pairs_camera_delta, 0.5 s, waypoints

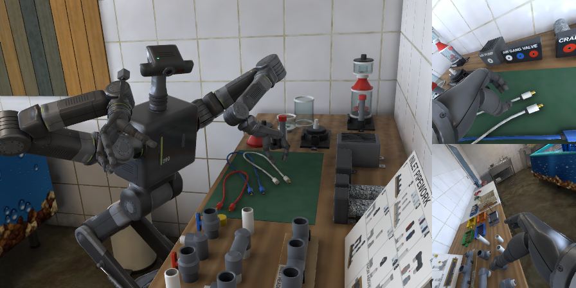R -199 21 1021, 68 62 -40, -70 36 -62, 96, tips 15 -12 123, 21 106 124, 4 106 125, -13 107 122, -28 104 102. L 223 51 1530, 27 95 17, -93 30 -21, 25, tips 15 -27 125, 24 -67 125, 6 -67 125, -10 -40 66, -21 -39 59. Base. Camera 669, -7 -93 -35

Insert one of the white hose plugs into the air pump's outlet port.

R: position x=+0 y=+1 z=+0 rotation rx=-0.1 ry=+0.0 rz=+0.0 | L: position x=+21 y=+54 z=-18 rotation rx=+8.1 ry=-3.9 rz=+8.6 grip=+1 thumb thumb_x=+0 thumb_y=+1 thumb_z=+0 index index_x=+0 index_y=+0 index_z=+0 middle middle_x=+0 middle_y=+0 middle_z=+0 ring ring_x=+0 ring_y=+0 ring_z=+1 little little_x=+0 little_y=+0 little_z=+1
